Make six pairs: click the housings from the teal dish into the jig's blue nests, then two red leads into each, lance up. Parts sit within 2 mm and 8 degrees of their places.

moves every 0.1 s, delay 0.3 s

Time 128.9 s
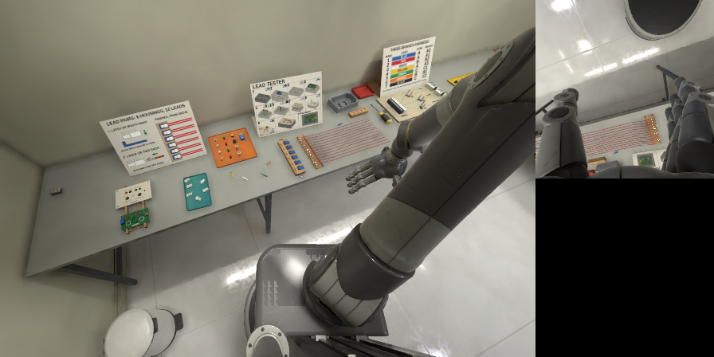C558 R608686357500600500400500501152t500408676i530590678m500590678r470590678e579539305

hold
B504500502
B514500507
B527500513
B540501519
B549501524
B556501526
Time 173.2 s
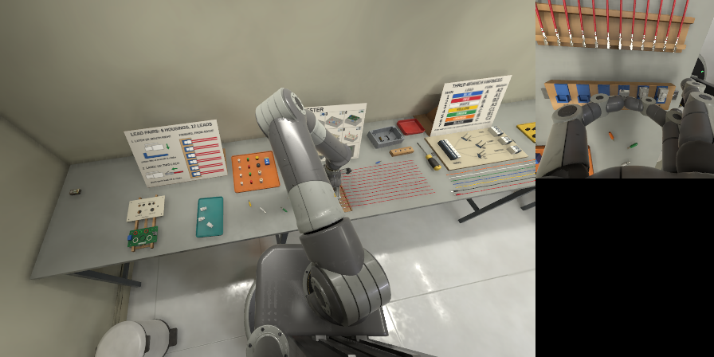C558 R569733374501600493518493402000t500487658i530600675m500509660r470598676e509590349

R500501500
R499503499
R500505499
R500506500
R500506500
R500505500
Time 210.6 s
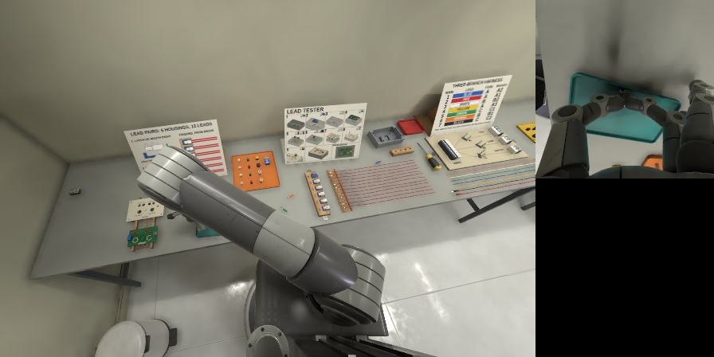C558 R422740343498600506464493593000t500487658i530610669m500510660r470608670e457586302

Ri500496502r500495503
Ri500496502r500495502
hold
Ri500496502
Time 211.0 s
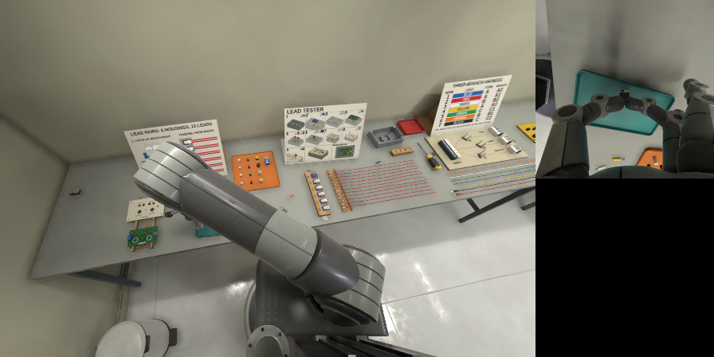C558 R422736343497600506464493593000t500487658i530603673m500510660r470601673e458582301

Rr500497501
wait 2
R502490501500501500500
R506479502500504500500
R517475507500512500500
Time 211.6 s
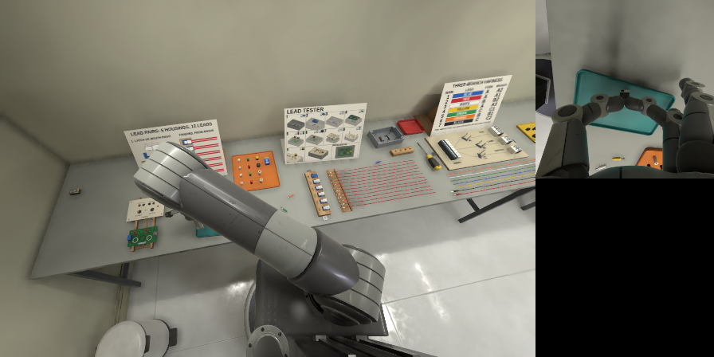C558 R422736343498600506464493593000t500487658i530597676m500510660r470595676e458582301

R530477512500520500500
R542478518500528500500
R549479521500533500500
R553484522500536500500
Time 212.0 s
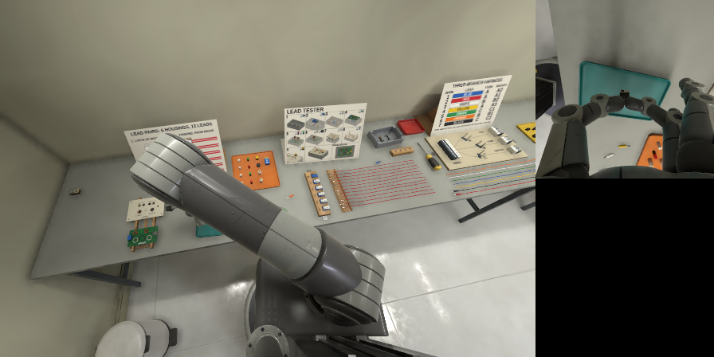C558 R427727346498600507477493597000t500487658i530597676m500510660r470595676e461576300

R554490523499537500500
R554495523499536499500
R554498523500536499500
R554499522500536499500
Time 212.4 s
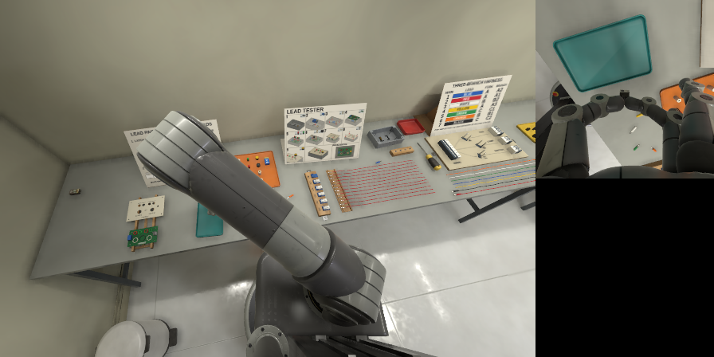C558 R449719355501600507528493596000t500487658i530597676m500510660r470595676e467566302

R555500523500536500500
R555500524500536500500
R555500523500536499500e508509518
R554500522500536499500e507511518
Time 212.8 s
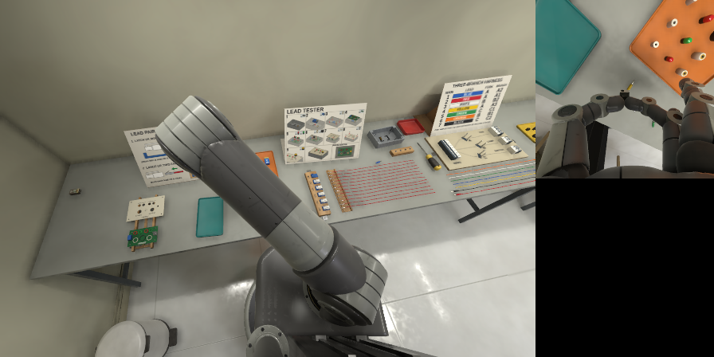C558 R474718365505600505575493565000t500487658i530597676m500510660r470595676e473565309

R553500523500536500500e510512521
R554500524500536500500
R555500523500536500500
R555500522500536499500
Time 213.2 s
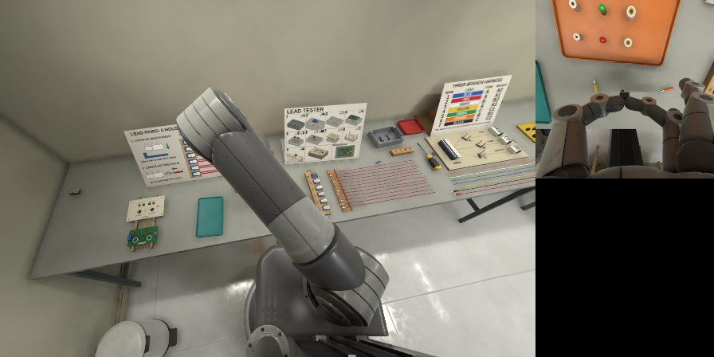C558 R498718375507600501599493514000t500487658i530597676m500510660r470595676e478568318

R554501523501536499500
R554502523501536500500
R555504523500536500500
R555509523500536500500
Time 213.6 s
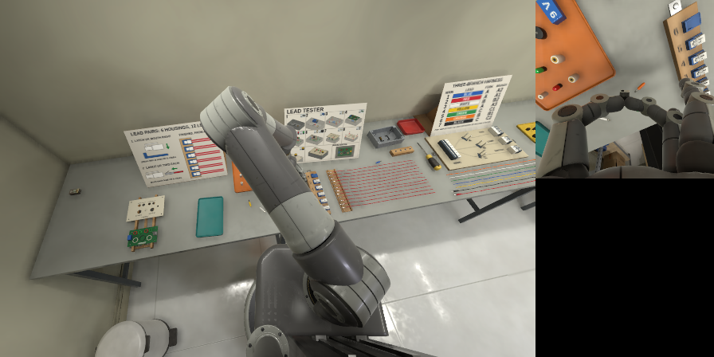C558 R523718385506600497590493458000t500487658i530597676m500510660r470595676e484575329

R554514523500535500500
R549518520501532500500
R542520517501527499500
R528521511501518499500
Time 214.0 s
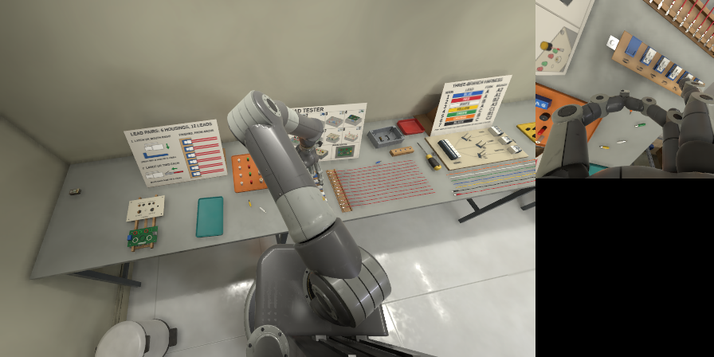C558 R547721395504600493553493416000t500487658i530597676m500510660r470595676e494586341

R514520506501510500500
R505512502
R501503501
hold
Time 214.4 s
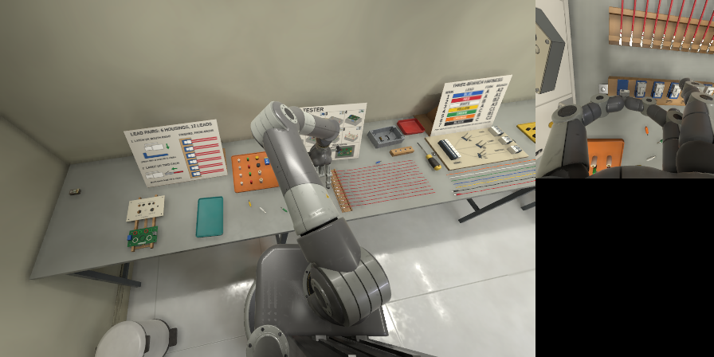C558 R563731401502600492520492402000t500487658i530597676m500510660r470595676e506601350

hold
hold
hold
hold
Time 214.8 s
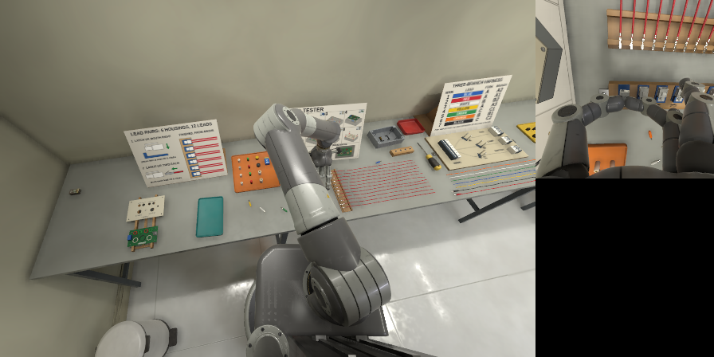C558 R564732402501600493518493402000t500487658i530597676m500510660r470595676e507603352

R500502500
R500504500
R500505499
R500505499
R500505500
R500505500
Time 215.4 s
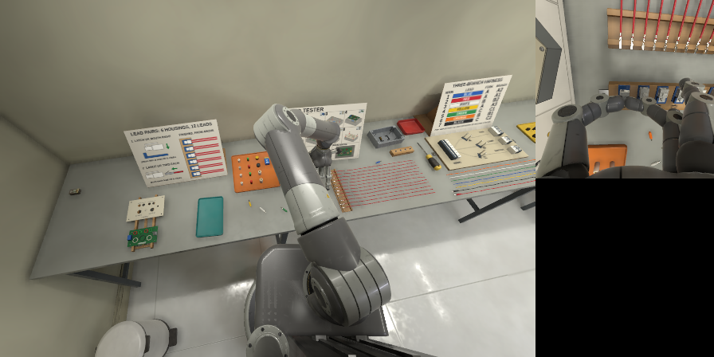C558 R564733402501600493518493402000t500487658i530597676m500510660r470595676e507604352

R500505500
R500505500
R501505500
R501505500
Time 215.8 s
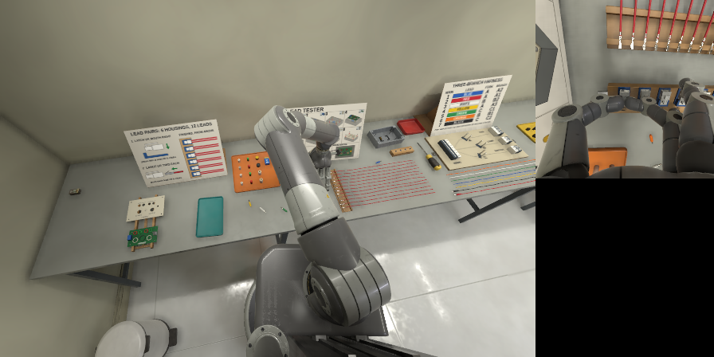C558 R564736402501600493518493402000t500487658i530597676m500510660r470595676e508605352

R501505500
R501505500
hold
hold
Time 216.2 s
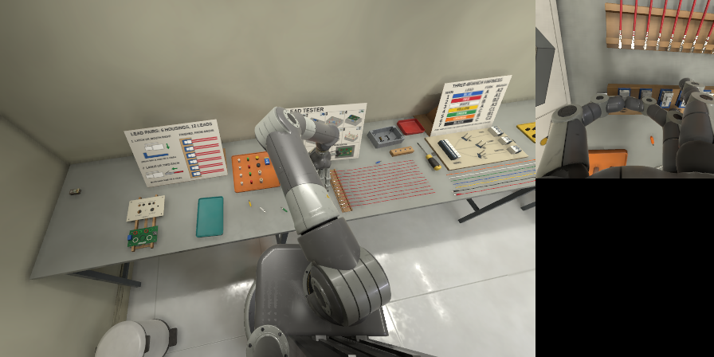C558 R564737402501600493518493402000t500487657i530597676m500510660r470595676e508606353

R501502500
R501500500
R501499500
R501498500
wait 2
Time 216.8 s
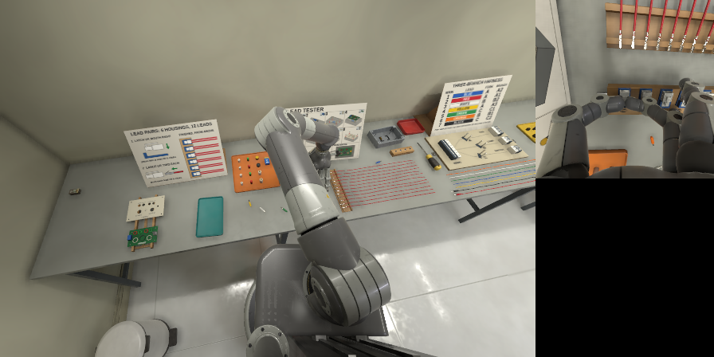C558 R564737402501600493518493402000t500487658i530597676m500510660r470595676e508606352

hold
Rt500503498i500499500m500494497
Rt500500499i500499500m500499500
Rt500498500i500501500m500502500
Rt500497500i500501500m500503500
Rt500498500
Rt500499500i500512493r500513493
Ri500516490r500520489
Ri500516490r500520488
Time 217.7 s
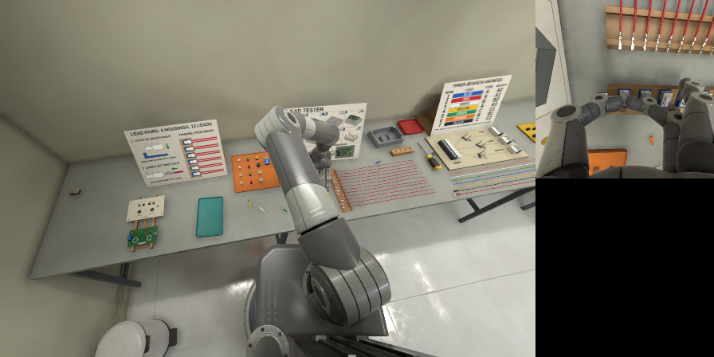C558 R564736402501600493518493402003t500485658i530597676m500512661r470595676e508606352

Ri500515489m500500499r500517488
Ri500512490r500511491
R501496500i500509493r500508494
R503489501i500505496r500505496
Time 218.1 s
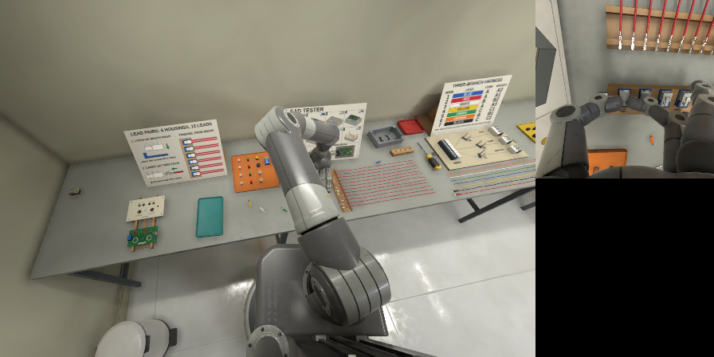C558 R564736402501600493518493402004t500485657i530613666m500513661r470614665e508606352

R509486503499500500500
R519489506497500499500
R528495509496500499500i500502498r500502498
R534500511496500500500i500504496e526518509
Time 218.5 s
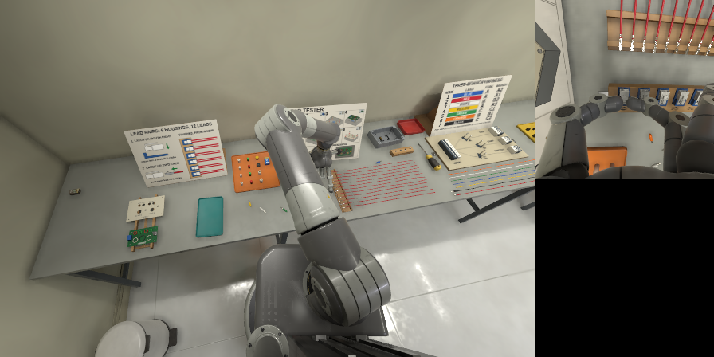C558 R565733402501600493518493402004t500485657i530624657m500513660r470625657e508604352

R534501511496500500500e529520509
R528501509497500499500
R517500506498500499500i500504496
R506500502
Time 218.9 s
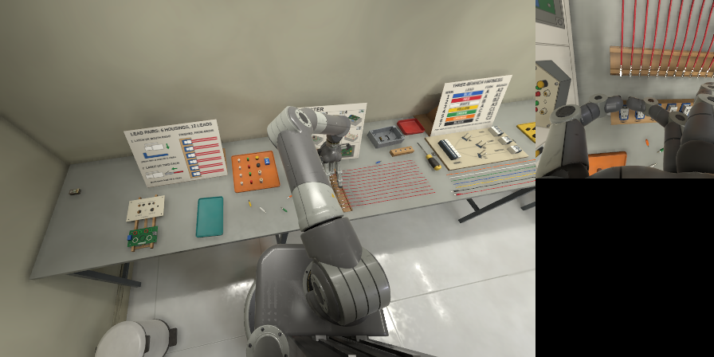C558 R578731406503599487518487403004t500485657i530622660m500513660r470622659e516608355

hold
R500500500
hold
hold
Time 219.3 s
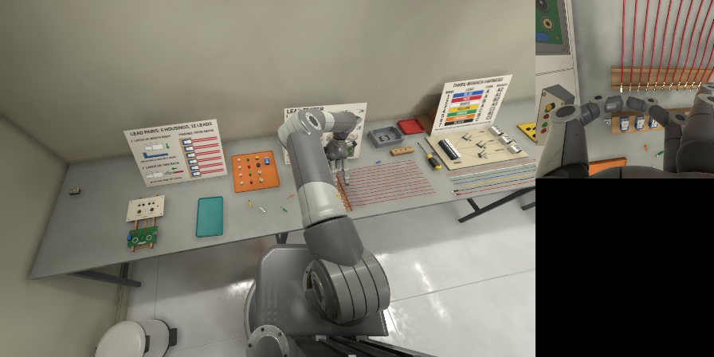C558 R584731408503599484518484403004t500485657i530622659m500513660r470623659e524613357

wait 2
R512503502
R525507504
R533510505
R533512506501501501500
R524515504
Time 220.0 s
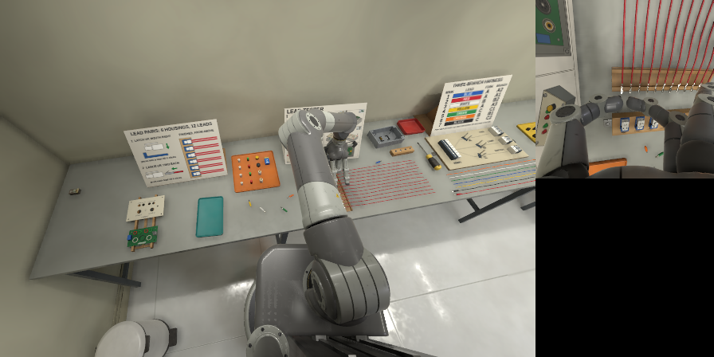C558 R587732409504599484518484403004t500485657i530622659m500513660r470623659e526613357

R513518501
R504516501
R500511501
R500505500
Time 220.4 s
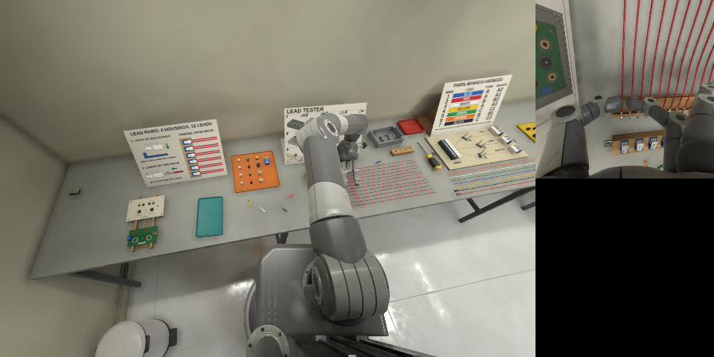C558 R599737410502599484518484403004t500485657i530622659m500513660r470623659e539621358

hold
R500500500
hold
hold
